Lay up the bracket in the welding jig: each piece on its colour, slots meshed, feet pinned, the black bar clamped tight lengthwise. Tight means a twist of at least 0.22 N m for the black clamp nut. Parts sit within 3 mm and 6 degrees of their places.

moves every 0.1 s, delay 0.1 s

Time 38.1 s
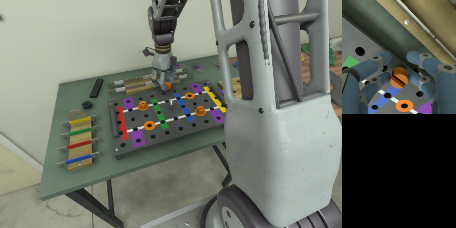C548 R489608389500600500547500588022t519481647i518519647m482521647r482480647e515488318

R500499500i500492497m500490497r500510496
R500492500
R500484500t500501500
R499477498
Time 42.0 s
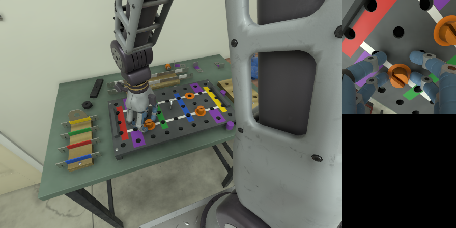C548 R474611339500600500542500591034t519474647i518525646m482526646r482474646e511476292

R500490500t500498500i500506500m500506500r500495500
R501480502500498500500t500498500i500503500m500502500r500498500
R504476517501489501500i500501500r500501500
R507480535501479500500m500498500
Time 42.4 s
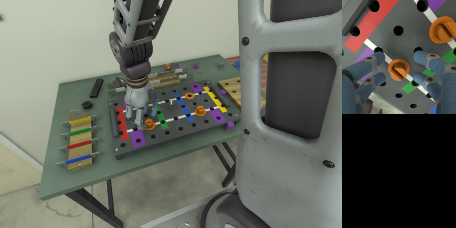C548 R474606340500600500539500592041t519472647i518529647m482530647r482470647e513475289

R510488549501471499500
R511496555502467499500
R512501558502465500500
R511501559502464499500
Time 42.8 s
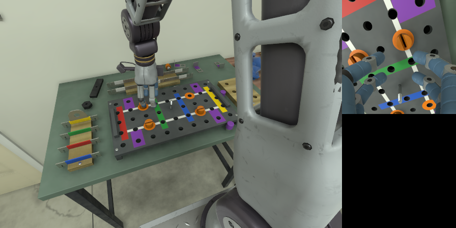C548 R478602361500600501497499600041t519472647i518529647m482529646r482472647e514477296

R511501558502464499500
R511501558502464499500
R512501558502464498500
R512502558503464498500
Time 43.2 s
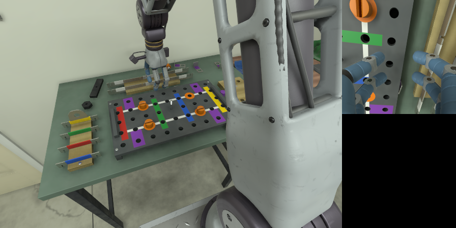C548 R483602386499600503447497585041t519472647i518529647m482529646r482472647e514484311

R512501558503465498500
R511501558502465498500
R511501558502464498500
R512502557503464498500
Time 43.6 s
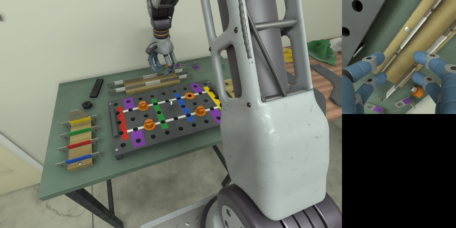C548 R488602411500600505412497547041t519472647i518529647m482529646r482472647e514494326

R511504555503466498500
R510506551502469497500
R508511538502476498500
R504514524502485499500
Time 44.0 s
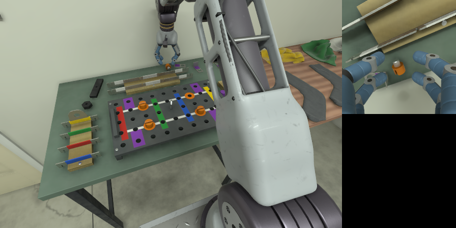C548 R492604434500600507400500501041t519472647i518529647m482529646r482472647e515509341

R502510511501493499500
hold
hold
hold
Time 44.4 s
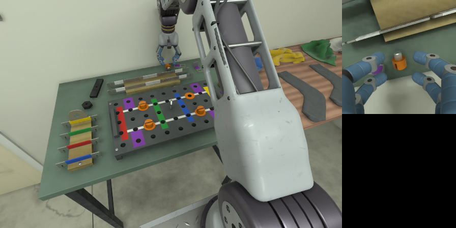C548 R493608438500600508400500491041t519472647i518529647m482529646r482472647e515515346

R500509501499500505500
R500517503498500510500
R501521503498500509500
R500519501499500505500
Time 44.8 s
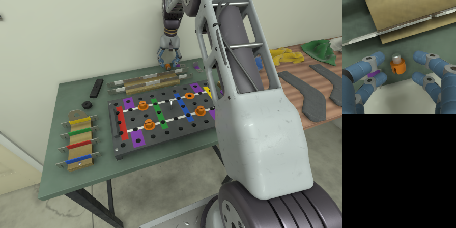C548 R493613439491599506401492491041t519472647i518529647m482529646r482472647e517517348

R500517500
R500514500500500501500
hold
R500503500
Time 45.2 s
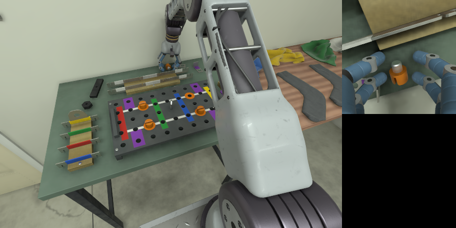C548 R493619439488599506401489491040t519473646i518529647m482529646r482472647e518520350

hold
Rt500498501
Rt500500501i500498500m500498500r500502500
Rt500504501i500494500m500495500r500506500
Rt500507500i500491500m500492500r500509500
Rt500505500i500495500m500490500r500505500
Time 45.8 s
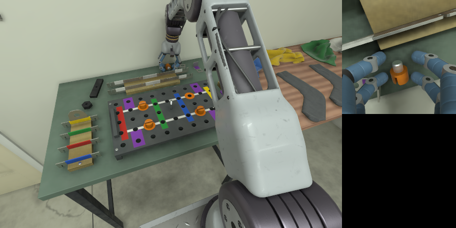C548 R493618439489599505401489491035t519474647i518525647m482526646r482475647e518520350

Rt500505500i500495500m500495500r500505500
Rt500504500i500495500m500499500r500504500
Rt500504501i500496500m500501500r500501500
Rt500501499i500496498m500494498r500506498
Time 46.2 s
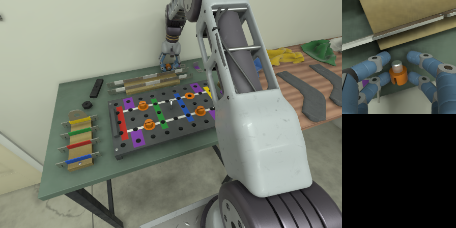C548 R493619439488599505401489491022t519481646i518519647m482521647r482480647e518520350

Rt500504498i500492496m500488496r500510496
Ri500493497m500488496r500510496
hold
Rm500489497
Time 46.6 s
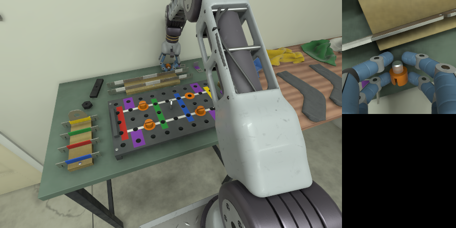C548 R493619439488599506401489491010t519485645i518511644m482520646r482481646e518520350

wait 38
R500499500
R500492500
R500483499500501500500
R504475497499504500500
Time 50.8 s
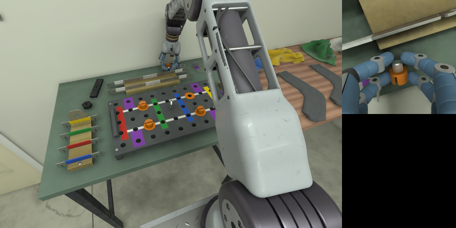C548 R493617439488599506401488491009t519485644i518510643m482520646r482481646e518520350

R511473494498509500500
R526478487497520499500
R539487480495530499500
R547493476494536498500
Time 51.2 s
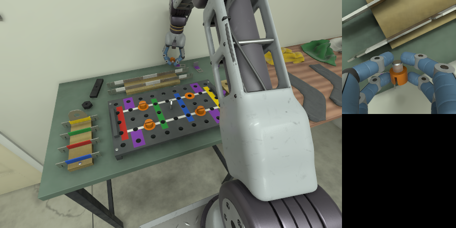C548 R500607434490599505401489513009t519485644i518510643m482520646r482481646e521513345

R548495475494537498500
R547495475495537498500
R548496476495537497500
R548496475495537496500
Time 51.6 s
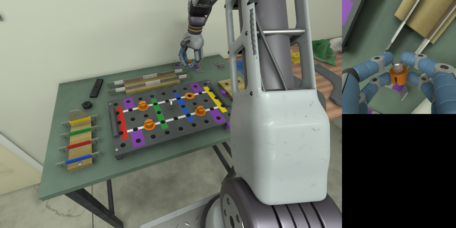C548 R521605424494600501423495563009t519485644i518510643m482520646r482481646e530503339

R547496475496537496500
R547496475497537496500
R547496475497538496500
R547496476497538495500
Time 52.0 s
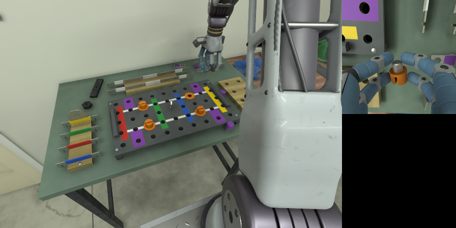C548 R541604413499600498467502594009t519485644i518510643m482520646r482481646e538496332

R547496476498537495500
R546498476498536495500
R543501477499534495500
R533508483499526495500
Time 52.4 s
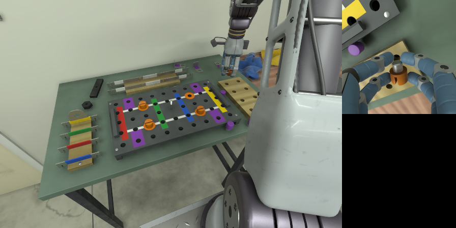C548 R561603403504600494521505598009t519485644i518510643m482520646r482481646e546492327

R522512489499517496500
R510510495499508498500
R503503498
hold
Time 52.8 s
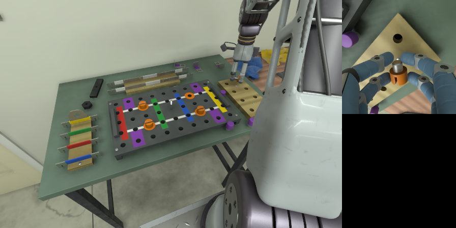C548 R569606398507599492542505591009t519485644i518510643m482520646r482481646e550492326

hold
R500504500498498502500
R501509501496497505500
R502512501495496507500
R501512500495496506500
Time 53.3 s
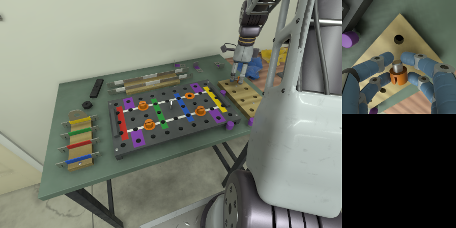C548 R569608398504599489540509591009t519485644i518510643m482520646r482481646e551494328

R501510500
R500508500499499501500
R500504500
hold
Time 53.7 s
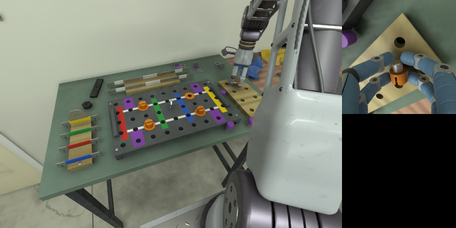C548 R570613398499599485535515592009t519485644i518510643m482520646r482481646e553498332

hold
hold
R500500500t500497501i500504501m500494498r500506498
Rt500492502i500511503m500501500r500498500
Rt500489502i500515503m500507500r500494501
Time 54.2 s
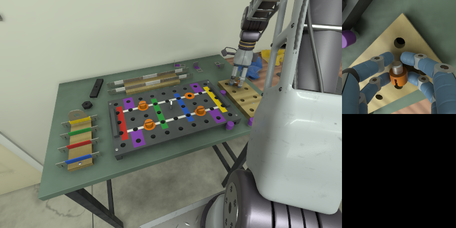C548 R570613398499599485535515592010t519485645i518511643m482520646r482480646e553498332

Rt500491501i500513502m500507500r500493500
Rm500506500r500494500
Rr500497500
Ri500504500m500501500
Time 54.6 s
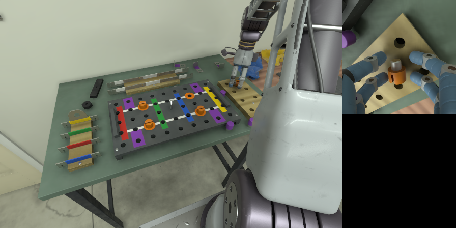C548 R570613398499599485535515592035t519474646i518524646m482526647r482474646e553498332

Ri500504501
R500499500t500498500i500505501m500501500r500499500
R500491500i500505501
R500480500500500501500
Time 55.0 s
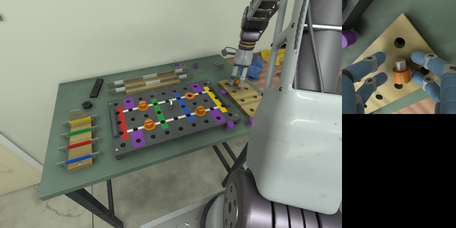C548 R570613398499599485535515592038t519473646i518527646m482528647r482473646e553498332

R502474499504501509500i500501500
R505476498508501520500i500499500
R507484496512501529500i500498500
R507492496514501533500
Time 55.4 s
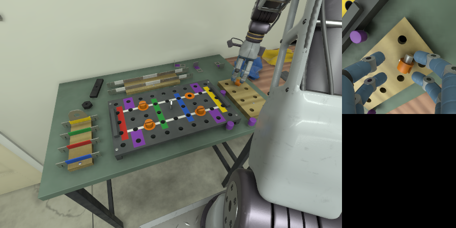C548 R570604398485598490534515593043t519471646i518530647m482528647r482472646e556494326

R508496496515501534500
R508499497515501535500
R508499497516501535500
R507499497516501535500
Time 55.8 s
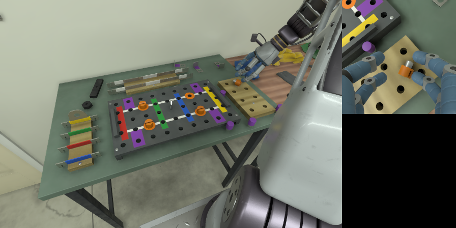C548 R572600397440579510529511595041t519471646i518529647m482528647r482472646e572497323

R506499497515502534500
R506501498515502532500
R505502498513501527500
R503504498509501520500
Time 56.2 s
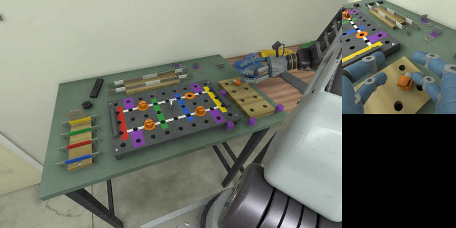C548 R574599397411538525529503596041t519471646i518529647m482528647r482472646e588510326

R501504499505501512500
hold
hold
hold
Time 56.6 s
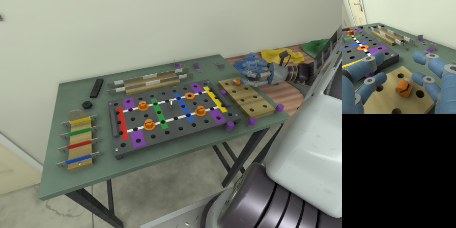C548 R574599396406517529530500595041t519471646i518529647m482528647r482472646e594518329

R499490500
R499480499
R499472499500501500500
R499473500499503500500
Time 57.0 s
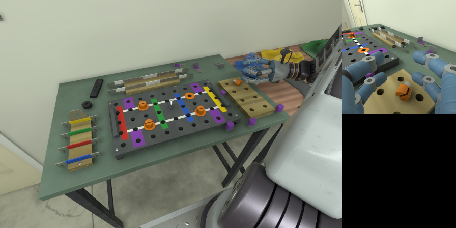C548 R574595396406518529530500596041t519471646i518529647m482528647r482472646e592515328

R498485501499510499500
R498502502499516499500
R497513501500519500500
R497518501500518500500
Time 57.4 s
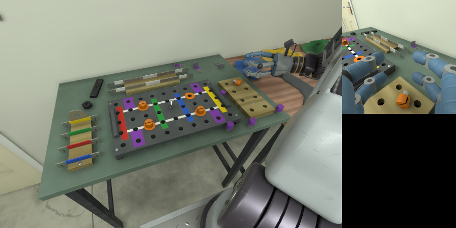C548 R573589397411519541542501591041t519471646i518529647m482528647r482472646e589507322

R498521501500513501500
R499521501500508501500
R499514500
R500504500
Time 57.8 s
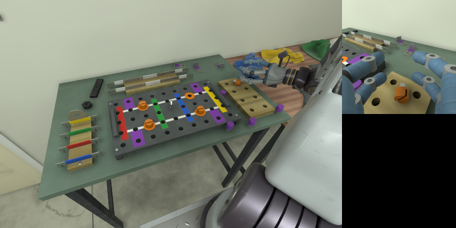C548 R573597398421518558559501580041t519471646i518528647m482528647r482472646e590507322

R500501500500500500500
hold
R500501500
R500508501
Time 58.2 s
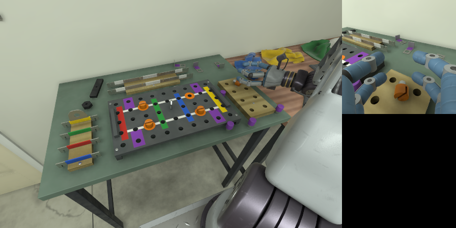C548 R573599398421518559560501580041t519471646i518528647m482528647r482472646e590508322

R500517502
R500520502
R500519501
R500517500
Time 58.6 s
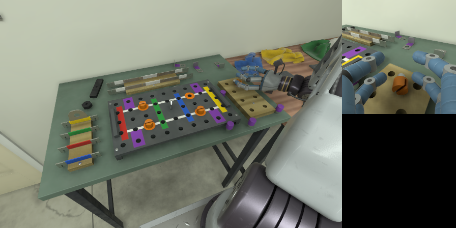C548 R573605398421518559560501580041t519471646i518528647m482528647r482472646e592512325

R500513500
R501507500
hold
R500501500
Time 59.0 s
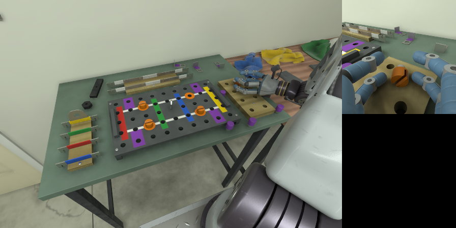C548 R573610399421517559560501580041t519471646i518528647m482528647r482472646e594516327

hold
Rt500501500i500498500m500498500r500501500
Rt500505500i500494500m500495500r500505500
Rt500508500i500491500m500491500r500508500
Rt500510500i500494500m500495500r500510500
Rt500505500i500494500m500495500r500505500
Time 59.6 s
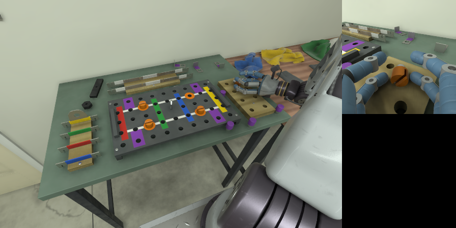C548 R573610399421518559560501580032t519476646i518524647m482524647r482476646e594516327

Ri500499500m500499500
Rt500501499i500494498m500494498r500504498
Rt500505498i500491496m500489496r500509497
Ri500491497r500509497
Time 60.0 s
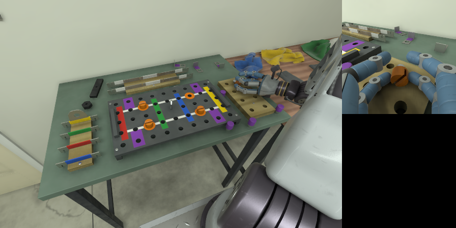C548 R573610399421518559560501580021t519481646i518519647m482521647r482480646e594516327

hold
hold
hold
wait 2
R500498500
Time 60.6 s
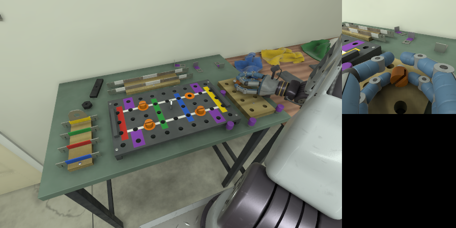C548 R573610399421518559560501580008t519486644i518510643m482520646r482481646e594516327

R500491500
R500483500
R498475499498501500500
R494472498493501500500
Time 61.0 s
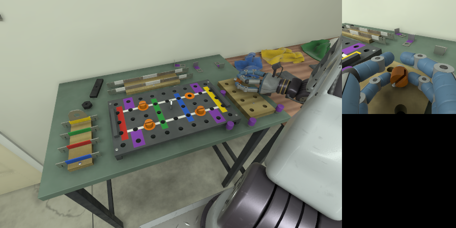C548 R573606399421518559560501580008t519486644i518510643m482520646r482481646e592513326

R483477495482502498500
R471487492470504498500
R465492490465507497500
R465496490464510496500
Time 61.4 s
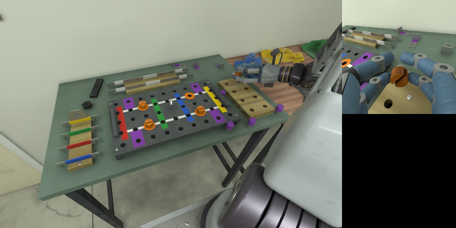C548 R566598396424534555563520575008t519486644i518510643m482520646r482481646e582499319

R464497490464512495500
R464498490465513494500
R466497491467515493500
R467497492469516493500
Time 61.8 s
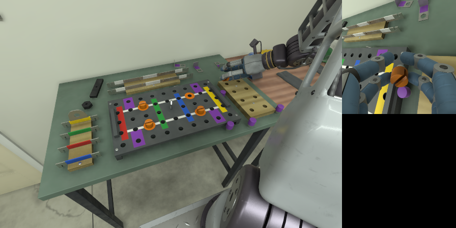C548 R551598391435565541576547545008t519486644i518510643m482520646r482481646e563485311

R467498492471517492500
R468499492473517491500
R468498492474518490500
R468499492475519489500
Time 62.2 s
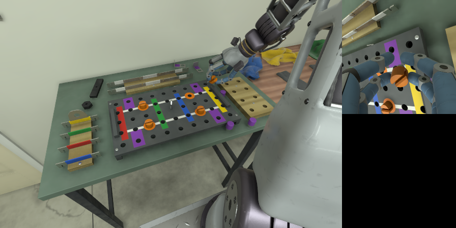C548 R538598387453585522588548505007t519486644i518510643m482520646r482481646e549480307

R468500492476520488500
R468505492477521486500
R470510492479520486500
R478517494485515489500
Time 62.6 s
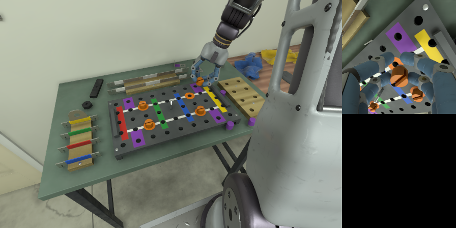C548 R525599383473596500590525465007t519486644i518510643m482520646r482481646e538480309

R488519497492509494500
R495512498497504498500
hold
R501500500
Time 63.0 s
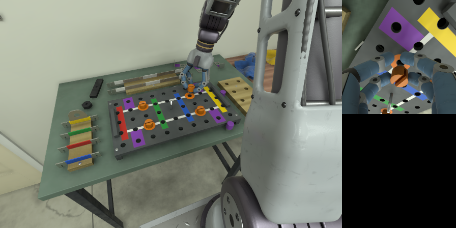C548 R519605381483598489586509450007t519486644i518510643m482520646r482481646e533483315

hold
hold
R499503500
R498506499
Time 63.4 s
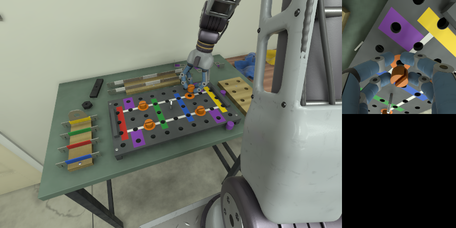C548 R519605381483598489586509450007t519486644i518510643m482520646r482481646e533483315

R498507499
R499506499500500499500
R500506499
R500506500
